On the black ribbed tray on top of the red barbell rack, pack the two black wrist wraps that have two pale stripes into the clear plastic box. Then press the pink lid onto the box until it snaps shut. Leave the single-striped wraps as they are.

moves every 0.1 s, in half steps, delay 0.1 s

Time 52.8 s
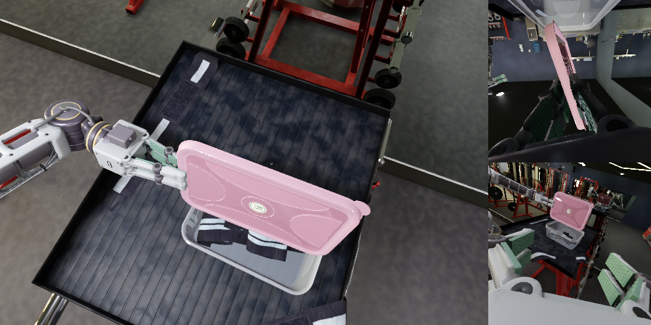C568 R515604144499528596600503500112e555671050 L474628297591500458540530587013e369599239

L503516495440500524500
L503520495442500523500
L505524496441500526500
L506528495443500527500
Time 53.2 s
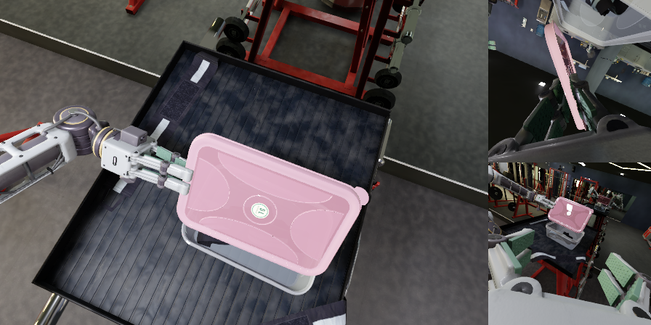C568 R515604144499528596600503500112e555671050 L475632296591499458531570565012e371598240

L505532493441500526500
L505536493441500526500
L503542495443500524500
L502550493450500521500
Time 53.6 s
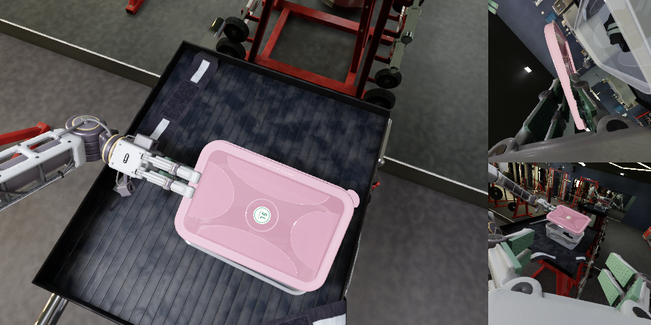C568 R515604144499528596600503500112e555671050 L476640296591500458514595530012e377594242

L501556494458500518500
L502552496470500513500
L500542497480500510500
L499522496491500505500
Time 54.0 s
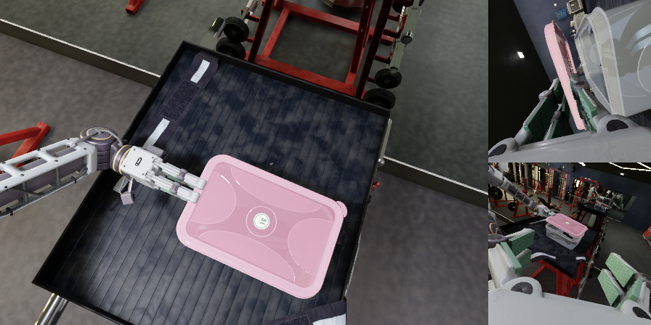C568 R515604144499528596600503500112e555671050 L477652296591500458502600503012e381595247

hold
hold
hold
hold
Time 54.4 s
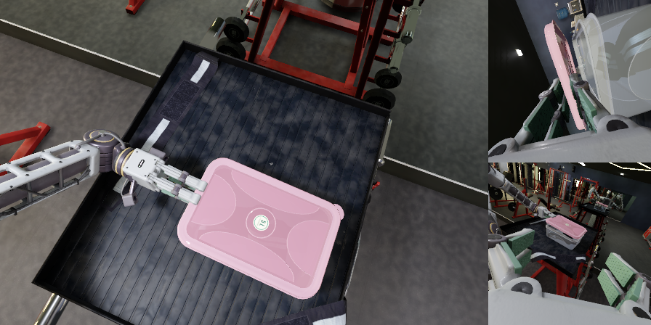C568 R515604144499528596600503500112e555671050 L477654295591500458500600500012e382596248

hold
L499498498
L500502500499502498500
L500504500
L500504500
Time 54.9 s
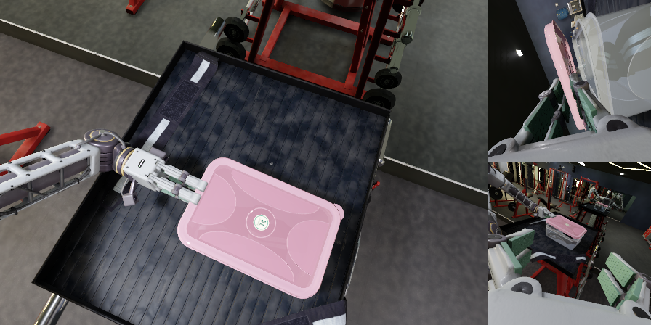C568 R515604144499528596600503500112e555671050 L477654296591500458500600500012e382596249

L500504500500500500500
L500504500500502500500
L500504500
L498504501
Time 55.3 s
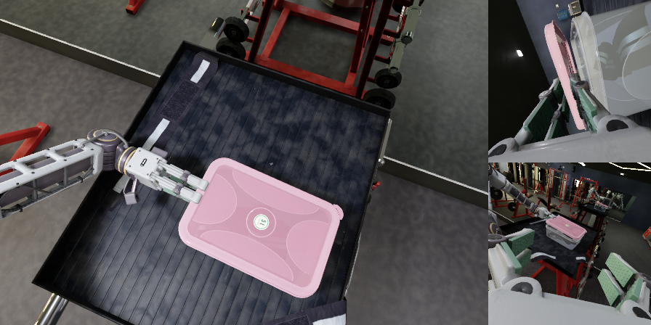C568 R515604144499528596600503500112e555671050 L477656297590500457500600500012e383598250

L497506500500500500500
L499506498501500502500
L499508496502500503500
L499508496502500503500
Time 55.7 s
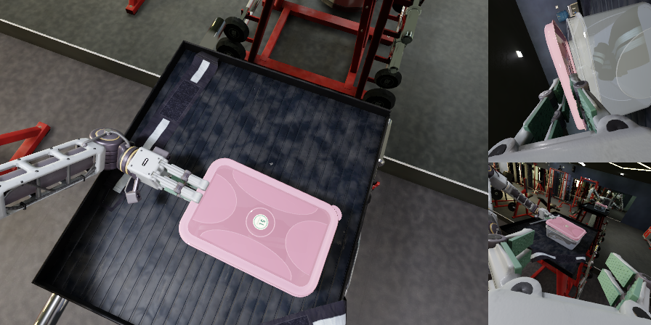C568 R515604144499528596600503500112e555671050 L477658297590501456499600500012e383599251

L499508496502500503500
L498496497500500500500
hold
hold
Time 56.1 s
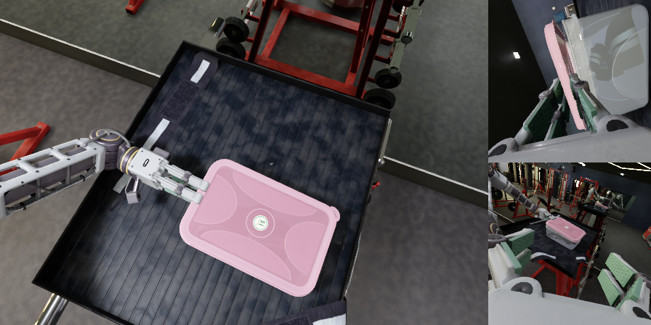C568 R515604144499528596600503500112e555671050 L477659297590503456498600502012e384598252

L499496496500500500500
hold
hold
L499492496501500502510
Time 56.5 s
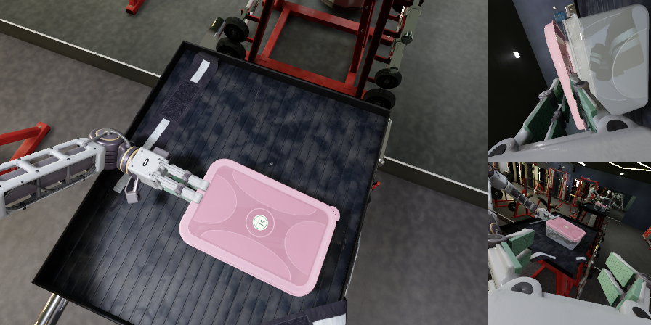C568 R515604144499528596600503500112e555671050 L477659297590503456498600501012e384598251

L498490497501500502509
L493492501
L487498503
L481498505
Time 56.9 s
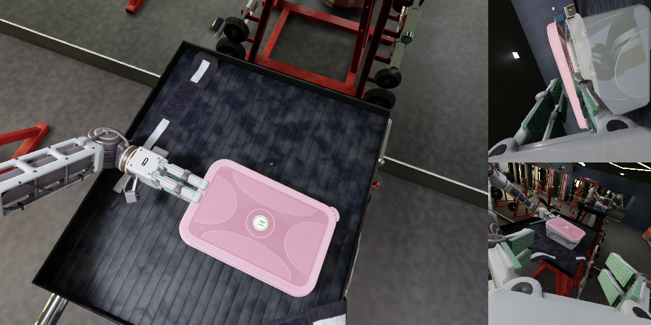C568 R515604144499528596600503500112e555671050 L477658297590504456497600502022e384598251

L477496506
L475494507
L473494508
L472496509
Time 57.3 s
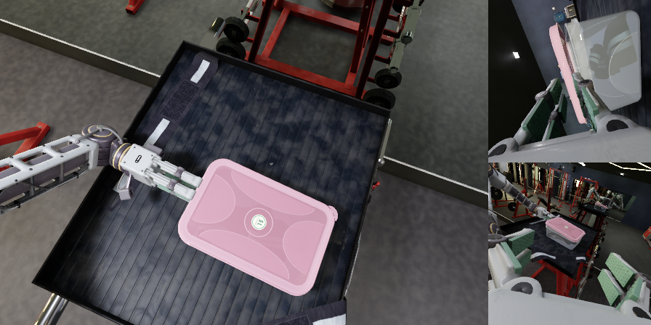C568 R515604144499528596600503500112e555671050 L473658299590504457497600502022e383598250

L472496509
L481496505
hold
hold
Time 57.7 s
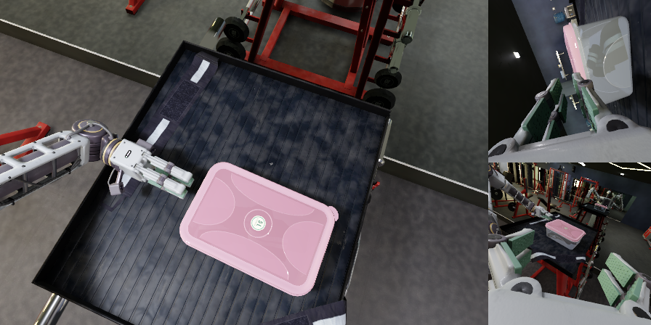C568 R515604144499528596600503500112e555671050 L468658302590503457497600502022e383598250

hold
hold
L501490494509504498500
L502480493518510494500
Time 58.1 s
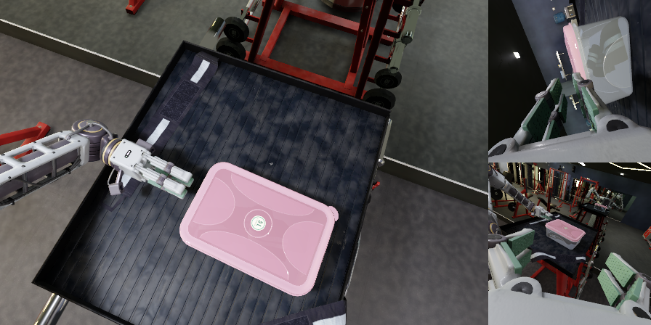C568 R515604144499528596600503500112e555671050 L468658302590504456497600502022e383598250

L505470493530516489500
L508466491539520488500
L516466488543520487500
L522472483542520485496
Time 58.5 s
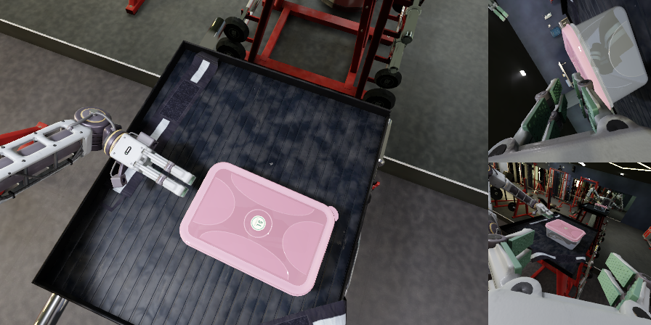C568 R515604144499528596600503500112e555671050 L470652301585508447506597524022e382599251

L530480479542522485500
L536488477542522485496
L540492476543522487500
L541492475543520487497
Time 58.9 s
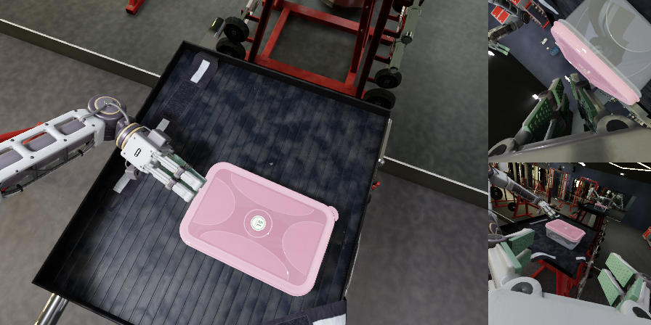C568 R515604144499528596600503500112e555671050 L476650297577516438522584550015e382601253

L540492474542520485500
L540492474542520485500
L540492474543522487500
L541492475543520487496
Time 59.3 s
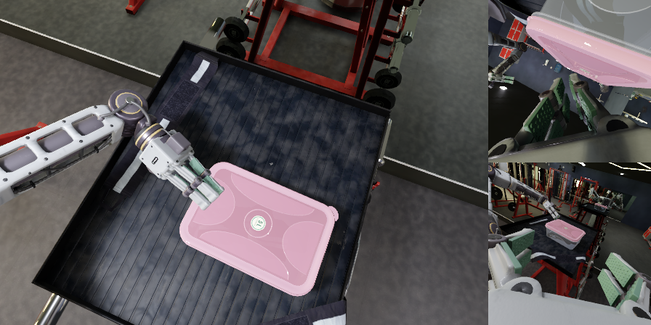C568 R515604144499528596600503500112e555671050 L485649292570528434539563568012e384602255

L541492475542520485500
L541492475542520485500
L540492476543520487500
L540492476543520487494
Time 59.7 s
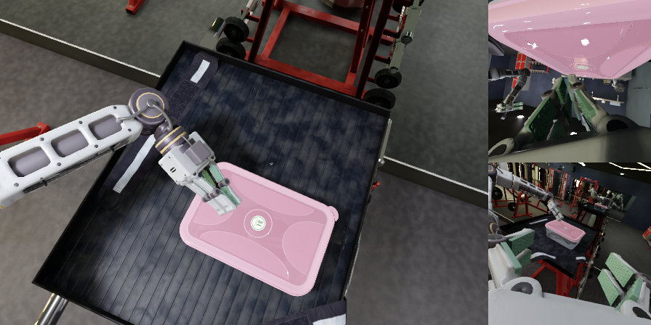C568 R515604144499528596600503500112e555671050 L494648288563542435555536576006e386603257

L541494475540520486500
L543496474540520486500
L543508474533516490500
L541520475524512491500
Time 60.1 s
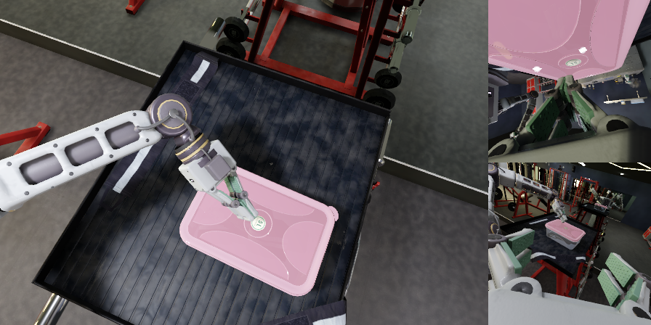C568 R515604144499528596600503500112e555671050 L503648283558554440568508573000e389603258

L535526480512506496500
L526524485
L513514490
L502502493
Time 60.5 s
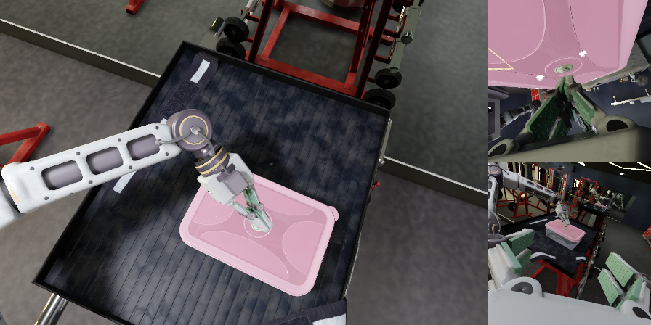C568 R515604144499528596600503500112e556671050 L511654280557557441571501570000e392604260

hold
hold
hold
hold
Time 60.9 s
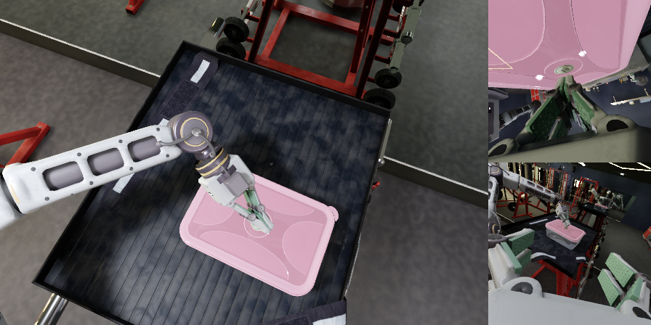C568 R515604144499528596600503500112e556671050 L510654280558557441571501570000e392604261

L500500497
L499504498
L498508497
L498510497
L499508496502500499500
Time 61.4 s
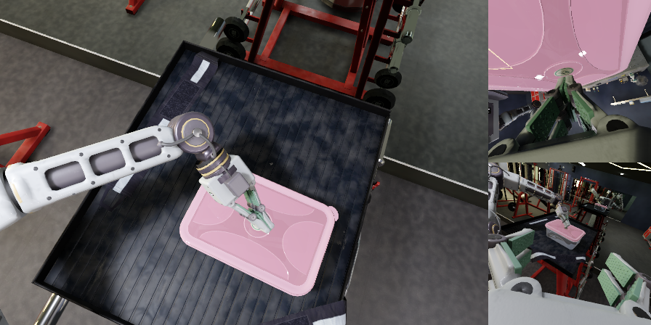C568 R515604144499528596600503500112e555671050 L511655280558557441571501570000e392604261

L499508496
L499512496e507498502
L499518496
L499522496
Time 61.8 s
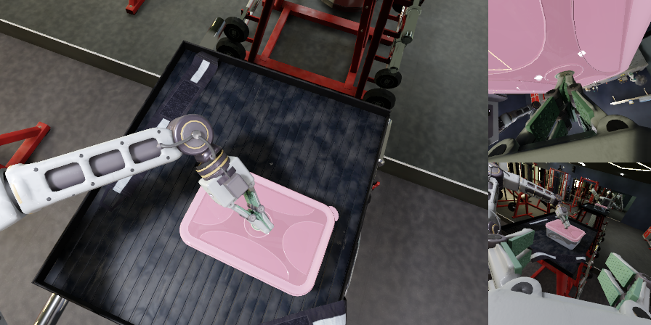C568 R514604143499528596600503500112e555671050 L511656280558557442571499571000e392605261

L499526496
L499532496
L499536496
L499542496
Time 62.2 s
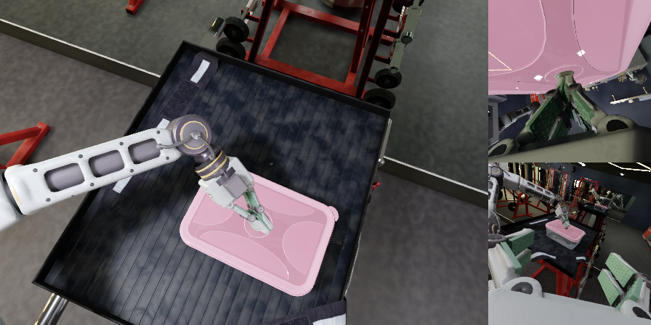C568 R514604143499528596600503500112e555671050 L511656280559556442571498571000e393605261

L500500503500500500500
L499500498500500503500
hold
hold
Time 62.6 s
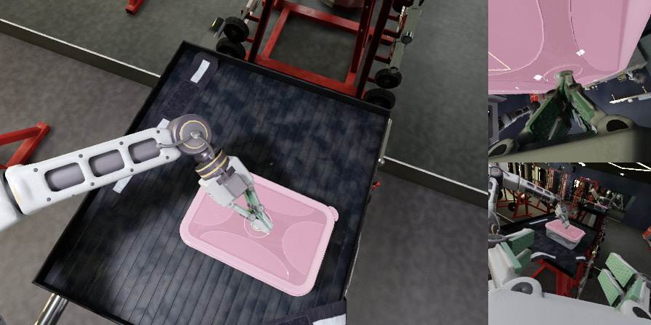C568 R515605143499528596600504500112e555671050 L511656280559556442571498571000e392605261

L496500495
hold
hold
L493488495500500503500
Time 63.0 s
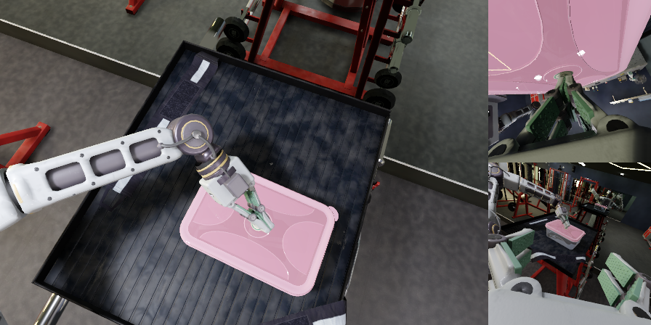C568 R515604144499528596600503500112e556671050 L511656280559556442571499571000e392605261

L490466500498500504510
L482440509500500503514
L473420521500500500540
L460418534502500499540
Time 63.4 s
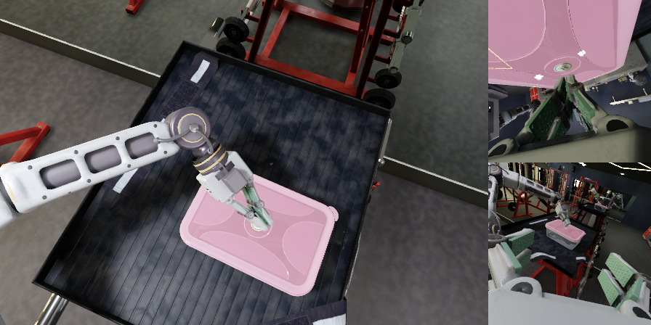C568 R515604144499528596600503500112e556671050 L509651281558557442571500571009e392602259

L449426545500500500540
L446438548500502500540
L449446545500502500540
L458456538500500500540
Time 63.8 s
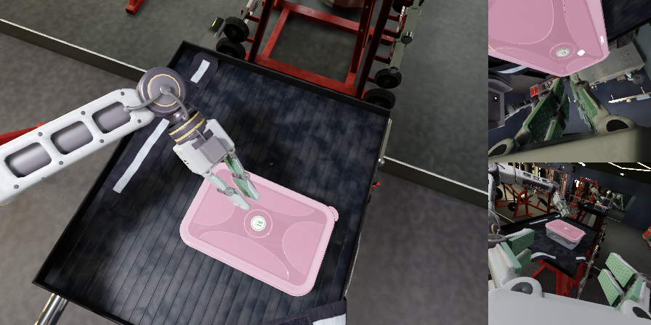C568 R515604144499528596600503500112e555671050 L500636290558557442571500571015e390601257

L470468526500500500540
L481480512500500500540
L493490501500500500540
L498494497500500500533
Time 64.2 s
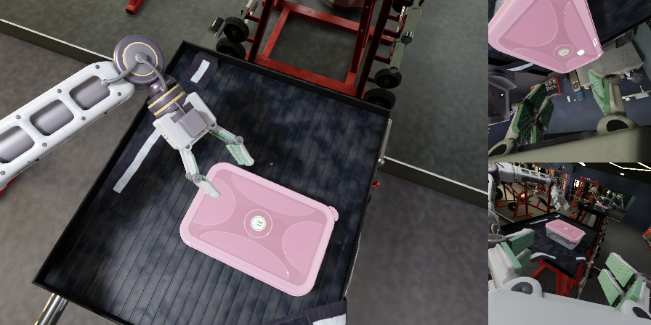C568 R515604144499528596600503500112e555671050 L493629297558557442571500571079e390601257

hold
hold
hold
hold
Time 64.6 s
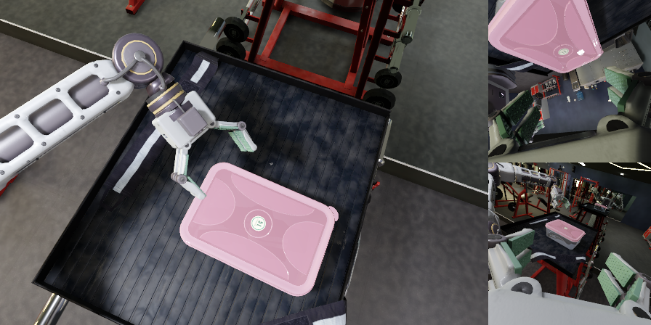C568 R515604144499528596600503500112e555671050 L493629297558557442571500571112e390601257

hold
hold
hold
hold
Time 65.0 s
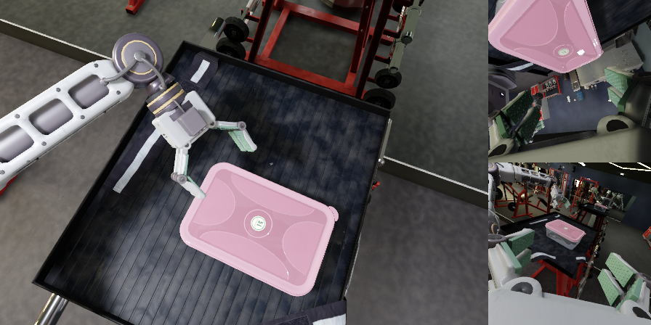C568 R515604144499528596600503500112e555671050 L493629297558557442571500571112e390601257

hold
hold
hold
hold
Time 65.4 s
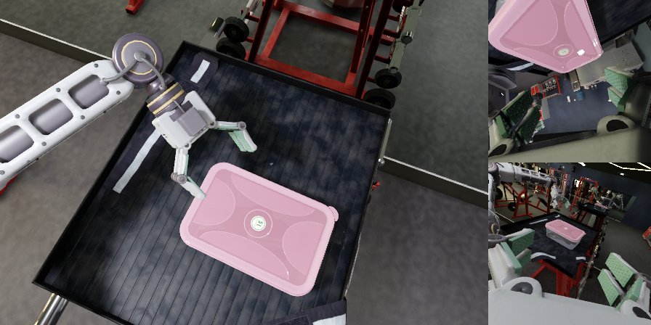C568 R515604144499528596600503500112e555671050 L493629297558557442571500571112e390601257

done
